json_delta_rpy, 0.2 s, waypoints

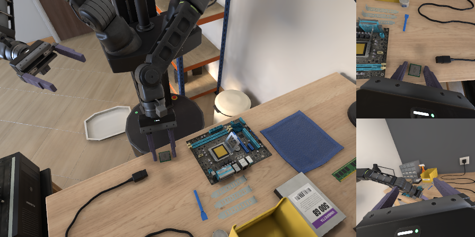R 408 -355 282, 78 62 -7, 62 -78 -8, 110. L 621 -185 18, 52 -13 -84, -24 -97 0, 52. Camera 981 -256 656, -58 22 -78, 42 90 -7

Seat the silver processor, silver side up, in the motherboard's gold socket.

{"right": {"position": {"x": -0.1, "y": -0.2, "z": 0.0}, "rotation": {"roll": -0.1, "pitch": -0.1, "yaw": 0.0}}, "left": {"position": {"x": 0.1, "y": -0.2, "z": -3.0}}}
